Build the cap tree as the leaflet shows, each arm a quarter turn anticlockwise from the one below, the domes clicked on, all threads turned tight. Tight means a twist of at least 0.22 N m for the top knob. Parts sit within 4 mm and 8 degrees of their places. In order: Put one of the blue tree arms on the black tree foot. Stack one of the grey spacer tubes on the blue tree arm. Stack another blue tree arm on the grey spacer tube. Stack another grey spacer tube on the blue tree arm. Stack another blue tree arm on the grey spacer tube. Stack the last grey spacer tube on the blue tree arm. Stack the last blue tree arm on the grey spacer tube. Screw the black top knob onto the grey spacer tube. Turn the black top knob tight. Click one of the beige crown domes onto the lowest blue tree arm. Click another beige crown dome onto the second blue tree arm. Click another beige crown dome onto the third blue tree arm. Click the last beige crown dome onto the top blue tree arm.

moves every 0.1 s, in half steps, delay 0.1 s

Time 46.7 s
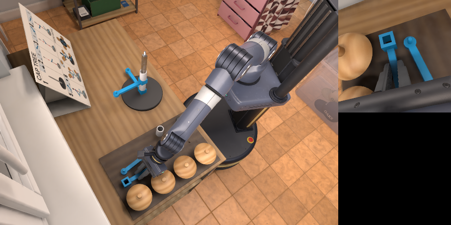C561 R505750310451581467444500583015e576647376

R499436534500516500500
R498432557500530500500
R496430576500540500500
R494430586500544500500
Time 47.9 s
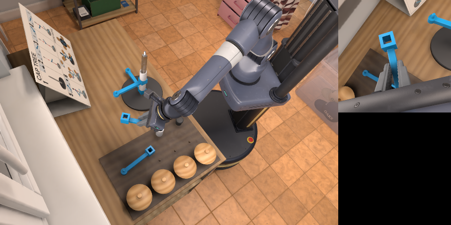C561 R502709353442581511519500598015e588617397

R500432588501546502500
R502432587500544500500
R502432587502544499500
R502432584502546499500
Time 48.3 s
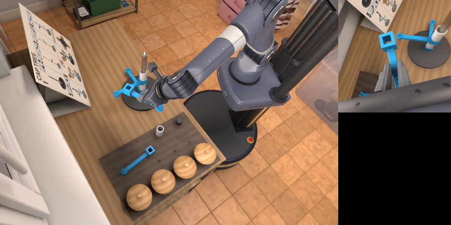C561 R502695372449581529550501586015e591612405

R503434581500544500500
R502438578500542500500
R501450564502534499500
R501464547502524499500
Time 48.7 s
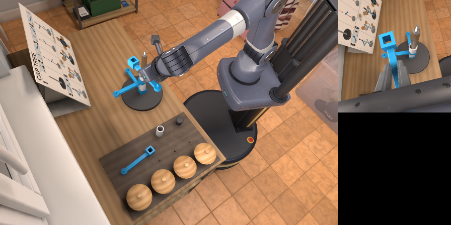C561 R503681389461581544575501566015e591609411

R502480526500512500500
R503492510500504500500
hold
hold
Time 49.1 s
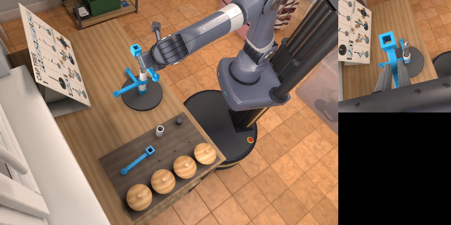C561 R503676396467581548582500557015e591609412

R519502515
R537506528
R540508531
R532514524
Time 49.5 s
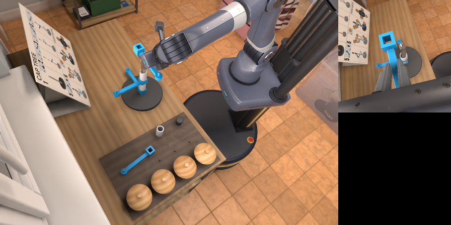C561 R508677399466581548582500557015e596605416

R518522513
R507526505
R501530502
R501532502
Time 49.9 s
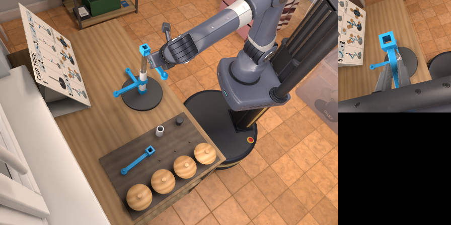C561 R511682401467581548582500557015e597605417

R501540502
R501552502
R501570502
R501578502
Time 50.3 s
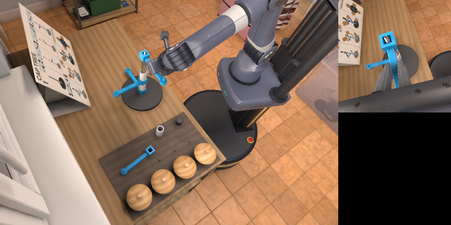C561 R511693401467581548582500557015e592607414

R501570502
R502552504
R502540504
R501530502
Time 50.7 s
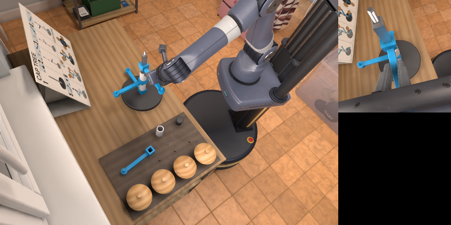C561 R511706401467581548582500557015e588610411

R501516502
hold
hold
R501498502498500501515
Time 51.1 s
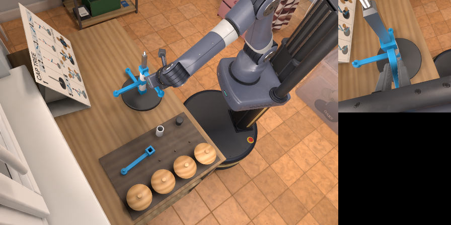C561 R511710401466581548582500557015e587612410

hold
R501498502500500500500
hold
R504488495
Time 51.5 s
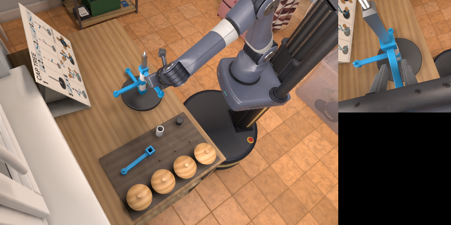C561 R511710401466581548582500557030e587611410

R512466485
R520450469500494500500
R526450453501484502500
R530458440504474503512
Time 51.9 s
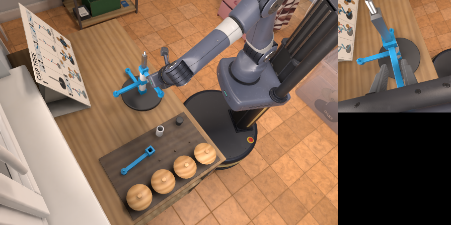C561 R513704398465581548581500559030e591609410

R532468434505466504500
R529478434505464504500
R527488434505464504500
R525502438502464504500
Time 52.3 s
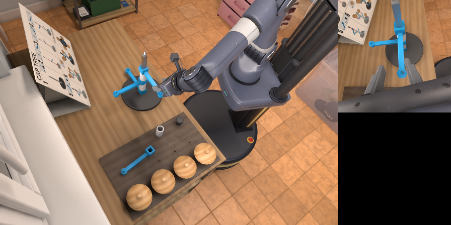C561 R520697383453578541565500576042e599606409

R523518443502462504500
R518536452503462505500
R516554456501462506500
R514564461501462506500
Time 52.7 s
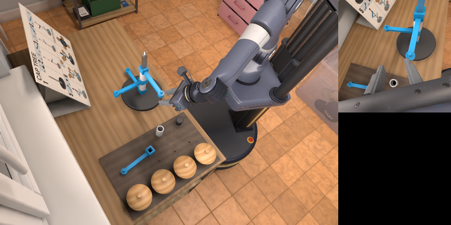C561 R524700370440575528542500591042e603606406

R514566466501464506500
R511568472501464506500
R508570476500462504500
R504568482500464504500
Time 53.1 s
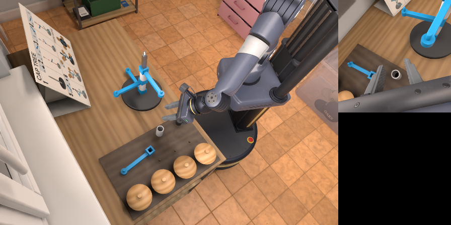C561 R527717361431572508512499599042e600611399

R502562490498470505500
R503544496497478504500
R503518501
hold
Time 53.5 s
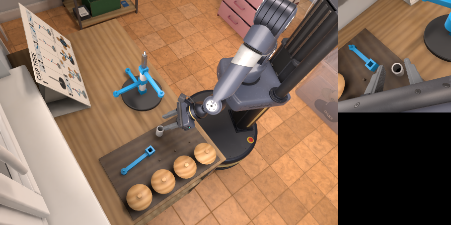C561 R528728359429570495493500600042e596614395

R499498503500500500500
hold
R496510502
R491532500
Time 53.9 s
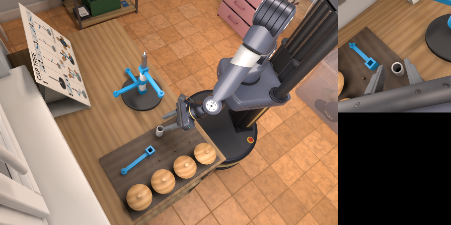C561 R528730359429570494492500600042e595615394

R486548498
R484552499
R485550501
R489540501
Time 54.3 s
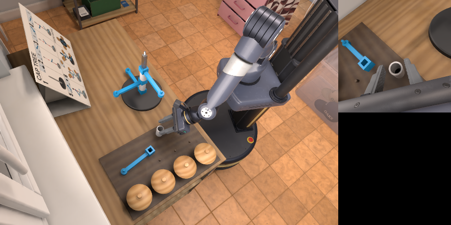C561 R525740359429570494492500600042e590621390

R494526501
R498512501
R501504502
hold
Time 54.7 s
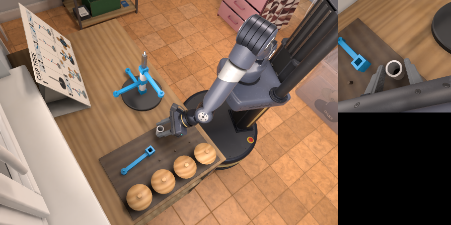C561 R523745358429570494492500600042e586626386

hold
R501498502500500500477
hold
hold
hold
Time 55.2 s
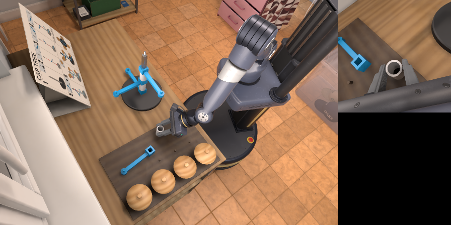C561 R523745358429570494492500600031e586626386

R501496502
R501478502
R500458504500498500500
R498436510495492498500
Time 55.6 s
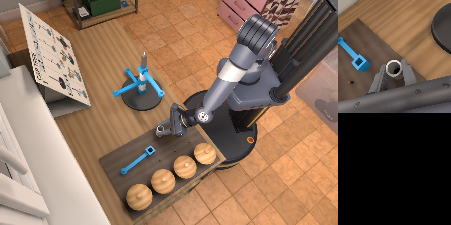C561 R523743358429570494492500600030e587625387

R495420516489486497500
R496408522487480496500
R495404525485476497500
R491400527486474498500
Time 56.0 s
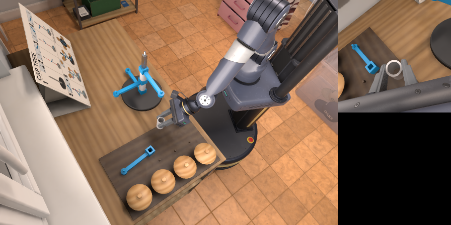C561 R522724362432570480480508598030e595609406

R490402530487474500500
R491410531490476503500
R491418531493480504500
R489418539496482505500
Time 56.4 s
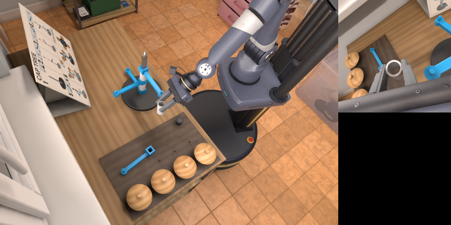C561 R521706367436568464464515592030e603602420

R487416549500482504500
R483418560507482505500
R482426565509484504500
R480426571512484505500
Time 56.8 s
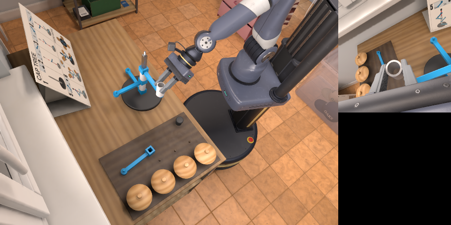C561 R517686380440566455449512585030e616597433

R480430571513486504500
R483440563515490503500
R486456548514492502500
R492474529
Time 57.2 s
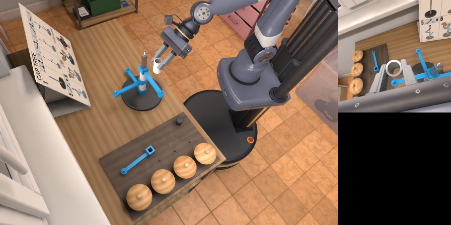C561 R514674392442569455442504581030e622597436

R497488511503498501500
hold
hold
hold
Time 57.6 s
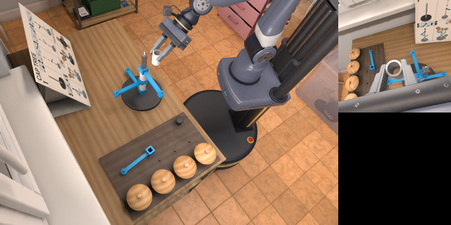C561 R513670396443570457440500580030e623596437

R501500502
R498500505
R485500523
R472502541
R461504556
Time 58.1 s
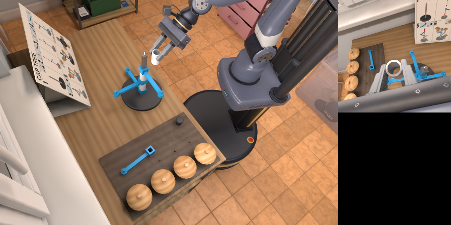C561 R511671399443570457440500580030e620597437

R459504557501502502500
R467510546
R481516532
R491524518
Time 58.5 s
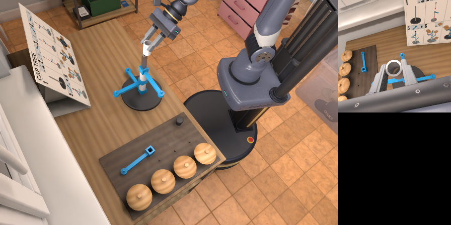C561 R504672409443570457440500580030e615597437

R498528505502500499500
R500530500
R500536500
R501550502
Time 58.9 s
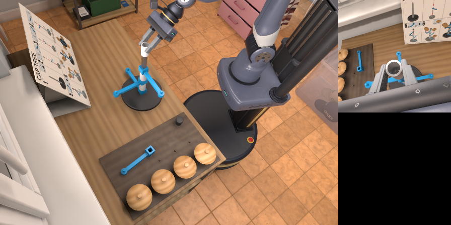C561 R502678411443570458440499580030e611598438

R501560502
R501560502
R503554501
R503540501
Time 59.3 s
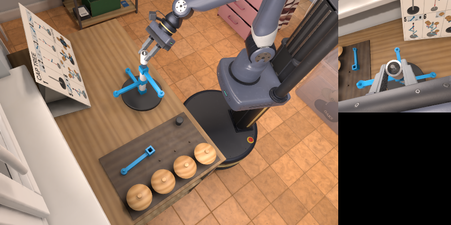C561 R502690411443570458440499580030e604600437

R503532501
R501514502
R501504502
hold
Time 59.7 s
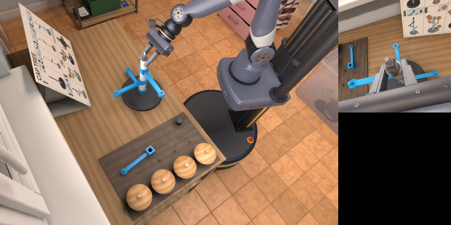C561 R502697411443570458440499580030e600601437

hold
R501500502500500500516
hold
hold
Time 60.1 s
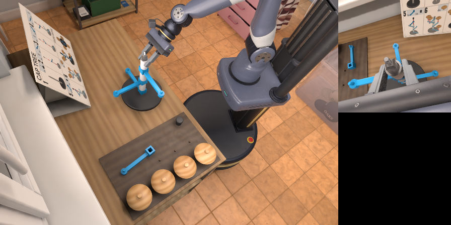C561 R502697411443570458440499580037e600601437

hold
R504494503
R516476510
R526452516500498500500
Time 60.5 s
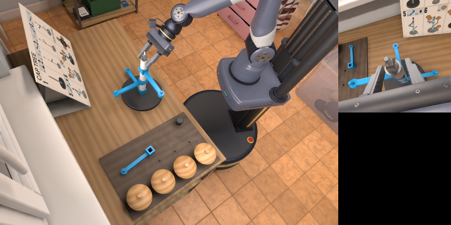C561 R503696411443570458440499580046e600601437

R526428516500488500500
R519414506500476500495
R512404492501464497500
R509406473503456496500
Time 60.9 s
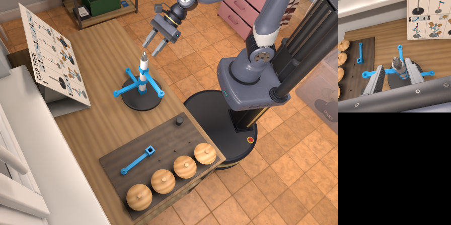C561 R508677413451571449428499569041e612598439

R507438438503450496500
R506476407503448496500
R505510394504452498500
R505530396502456499500
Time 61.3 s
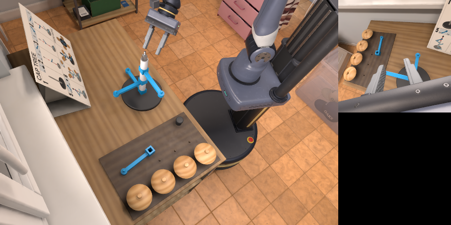C561 R509670399471573439410499543041e608599438

R508550402502456499500
R508564410502456499500
R507574420502458499500
R507582427502458499500
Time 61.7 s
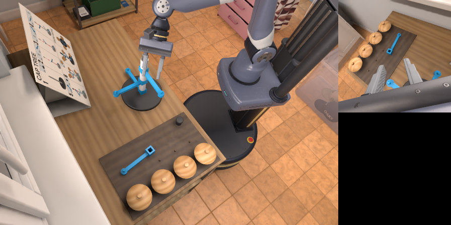C561 R511684376495575434400500507041e589606430

R508584431500458500500
R508584433501458502500
R507584434503460501500
R508582433503460501500
